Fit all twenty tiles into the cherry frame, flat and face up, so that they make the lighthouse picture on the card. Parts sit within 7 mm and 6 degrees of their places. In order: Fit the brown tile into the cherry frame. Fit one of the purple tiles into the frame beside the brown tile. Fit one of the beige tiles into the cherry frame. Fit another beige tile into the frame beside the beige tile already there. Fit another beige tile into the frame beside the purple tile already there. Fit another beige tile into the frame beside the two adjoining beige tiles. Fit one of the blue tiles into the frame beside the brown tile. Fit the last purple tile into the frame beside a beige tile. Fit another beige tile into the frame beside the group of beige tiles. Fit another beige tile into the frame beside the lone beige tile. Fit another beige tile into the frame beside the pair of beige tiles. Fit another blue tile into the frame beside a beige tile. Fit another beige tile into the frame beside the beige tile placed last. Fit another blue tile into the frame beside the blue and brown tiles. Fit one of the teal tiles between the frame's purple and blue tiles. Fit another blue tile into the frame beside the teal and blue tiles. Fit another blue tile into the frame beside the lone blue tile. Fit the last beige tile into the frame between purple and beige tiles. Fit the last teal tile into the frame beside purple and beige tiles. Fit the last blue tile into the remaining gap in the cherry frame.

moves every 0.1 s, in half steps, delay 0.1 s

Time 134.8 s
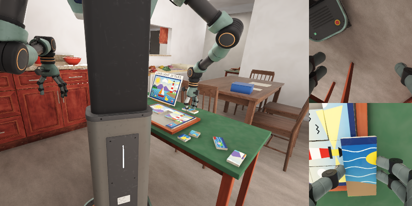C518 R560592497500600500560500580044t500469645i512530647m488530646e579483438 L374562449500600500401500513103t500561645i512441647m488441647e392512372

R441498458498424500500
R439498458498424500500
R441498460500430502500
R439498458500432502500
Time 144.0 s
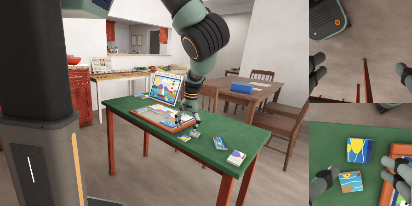C518 R551593437499600500419499558062t500460645i512539647m488539647e534496372 L366562471500600500420500560103t500561645i512441647m488441647e344512395

R541512524
R517506510
R504500501
hold
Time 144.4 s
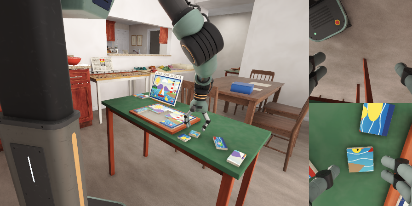C518 R559596442499600500416500555062t500460645i512539647m488539647e534498378 L366562471500600500420500560103t500561645i512441647m488441647e344512395

hold
R498524500500498500500t500504500i500496500m500496500
R498546500t500505500i500495500m500495500
R498542500t500505500i500495500m500495500
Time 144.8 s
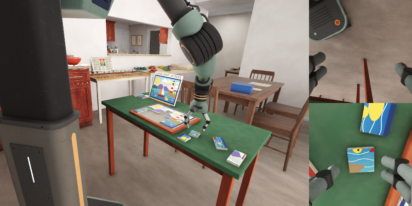C518 R559598442500600500416500554061t500460645i512538647m488538647e533499379 L366562471500600500420500560103t500561645i512441647m488441647e344512395

R500526500502500498500t500505500i500495500m500495500
R498510498t500505500i500495500m500495500
Rt500505500i500495500m500495500
Rt500505500i500495500m500495500
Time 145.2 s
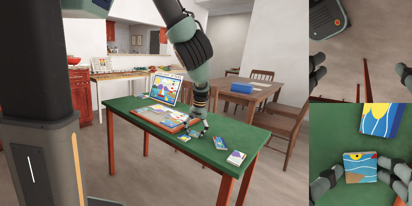C518 R559604442500600501416500554047t500467646i512532647m488532647e529502382 L366562471500600500420500560103t500561645i512441647m488441647e344512395

Rt500501500i500495500m500499500
Ri500499500
Rt500504499i500498499m500497499
R500502498t500508498i500495499m500494499
R500500498t500510498i500493499m500492499
R498486498
R496472501500498500500
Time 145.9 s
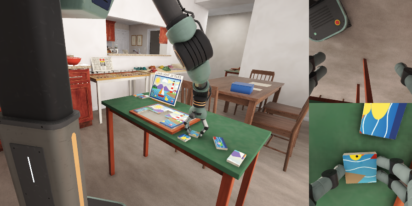C518 R559604442500600501416500554044t500469645i512530646m488530647e530502381 L366562471500600500420500560103t500561645i512441647m488441647e344512395

R486458514500494500500
R470452528500492500500m500493498
R445458549500496500500
R425468569498504500500
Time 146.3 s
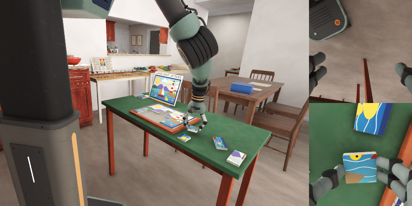C518 R554595446500600500414500551044t500469645i512530647m488530647e530501380 L366562471500600500420500560103t500561645i512441647m488441647e344512395

R417482580498510500500
R417492582500514500500
R417498580500518500500
R415500578500520500500
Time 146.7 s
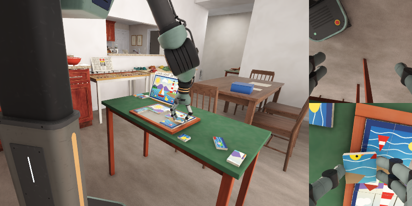C518 R537592464500600500418500558044t500469645i512530647m488530646e516511392 L366562471500600500420500560103t500561645i512441647m488441647e344512395

R417506578500520500500
R420514574502520500500
R438516557502516500500
R463514534500510500500
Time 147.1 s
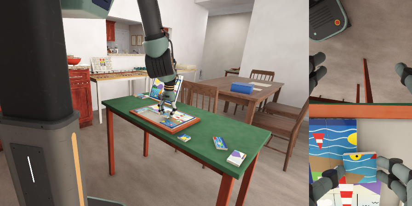C518 R519595480500600500428500569044t500469645i512530647m488530646e501515407 L366562471500600500420500560103t500561645i512441647m488441647e344512395

R484508514
hold
hold
hold
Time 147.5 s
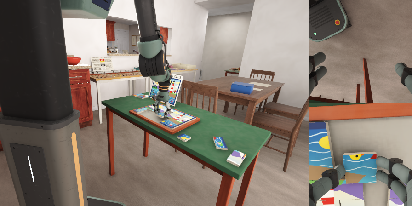C518 R516597484500600500430500571044t500469645i512530647m488530646e499516409 L366562471500600500420500560103t500561645i512441647m488441647e344512395

hold
hold
R502512498
R504524499502500500500
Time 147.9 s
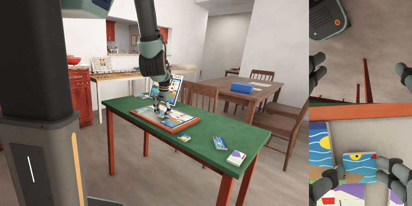C518 R516597483500600500430500571044t500469645i512530647m488530646e499516409 L366562471500600500420500560103t500561645i512441647m488441647e344512395

R504518501
R502508502
hold
R500498500
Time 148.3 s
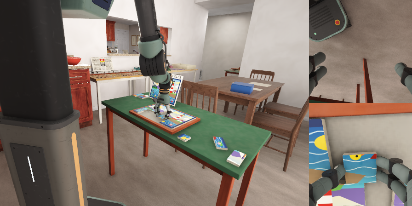C518 R517601484500600501430499571044t500469645i512530647m488530646e500515411 L366562471500600500420500560103t500561645i512441647m488441647e344512395

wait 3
R500500498t500507499i500495499m500495499
Rt500502500i500498500m500498500
Rt500499500i500501500m500501500
R500498498498500498500t500498500i500502500m500502500
R498494500488500486500t500497500i500504500m500503500
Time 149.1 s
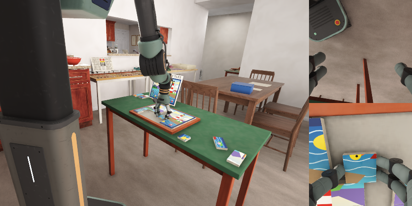C518 R517601484500600500430500571046t500468646i512531647m488531647e499515411 L366562471500600500420500560103t500561645i512441647m488441647e344512395

R498488500479500479500t500497500i500504500m500504500
R503490494484500484500t500497500m500503500
R512494485
R517498480
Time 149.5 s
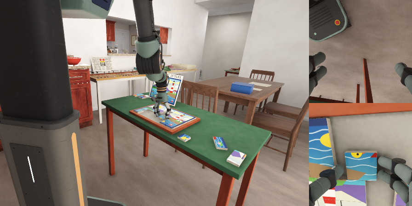C518 R518599483511599490431515570053t500465646i512535647m488535647e496515415 L366562471500600500420500560103t500561645i512441647m488441647e344512395

R517500480
R512500485
R507496491
R502488496
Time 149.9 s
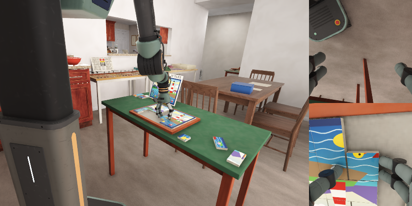C518 R521599480511599490431515571054t500464646i512535647m488535647e498515413 L366562471500600500420500560103t500561645i512441647m488441647e344512395

R500480498500500502500
R502472498511500511500
R502470498521500521500
R501480496516500516500
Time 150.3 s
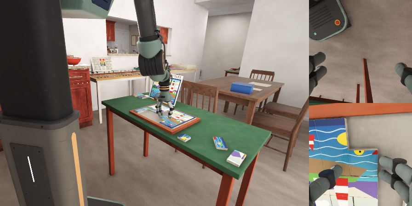C518 R521595480505600495430507571054t500464646i512536647m488535647e502515406 L366562471500600500420500560103t500561645i512441647m488441647e344512395

hold
R498498502502500502500
hold
hold
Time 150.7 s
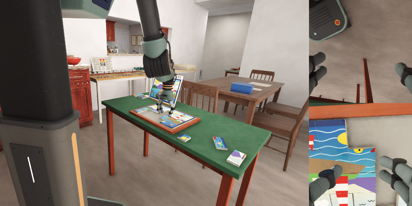C518 R521593480500600500430500571054t500464646i512536647m488535647e504515405 L366562471500600500420500560103t500561645i512441647m488441647e344512395

R509492481500514500500t500496500i500503500m500504500
R517488460500534500500
R529492433500558500500i500503500m500503500
R537496414500576500500t500498500
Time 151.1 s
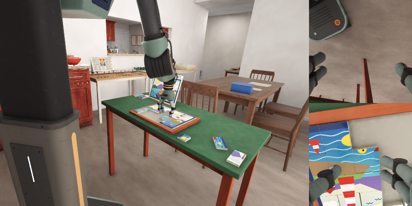C518 R523592475500600500443500582060t500461646i512538647m488538647e508514397 L366562471500600500420500560103t500561645i512441647m488441647e344512395

R543498403500586500500
R543500405500586500500
R543500405500586502500
R542500407500584502500
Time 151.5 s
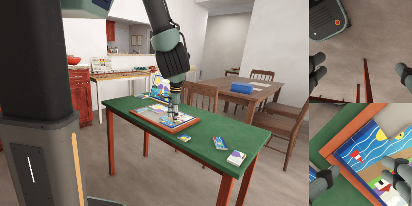C518 R533592454500600500503500600061t500460646i512538647m488539647e520507378 L366562471500600500420500560103t500561645i512441647m488441647e344512395

R543506403500588500500
R540512408500588500500
R531514429500570500500
R518512458500544500500
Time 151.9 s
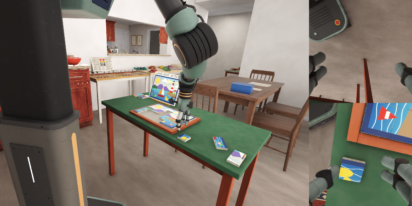C518 R542594435500600500562500579061t500460646i512539647m488539647e530496366 L366562471500600500420500560103t500561645i512441647m488441647e344512395

R507506481500520500500
hold
hold
hold
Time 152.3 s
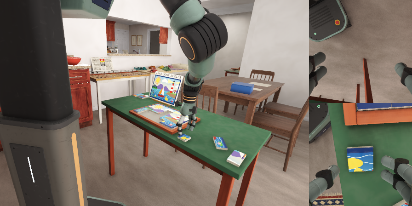C518 R543595431500600500572500570061t500460646i512539647m488539647e530495365 L366562471500600500420500560103t500561645i512441647m488441647e344512395

R498524500500502498500t500504500i500496500m500496500
R498548500t500505500i500495500m500495500
R496542501t500505500i500495500m500495500
R498526502t500505500i500495500m500495500
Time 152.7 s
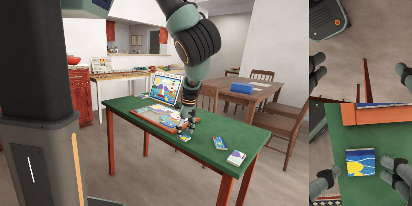C518 R543602431500600500573500569055t500463646i512535647m488535647e525500367 L366562471500600500420500560103t500561645i512441647m488441647e344512395

R500512500t500505500i500495500m500495500
Rt500505500i500495500m500495500
Rt500505500i500495500m500495500
Rt500506500i500495500m500495500
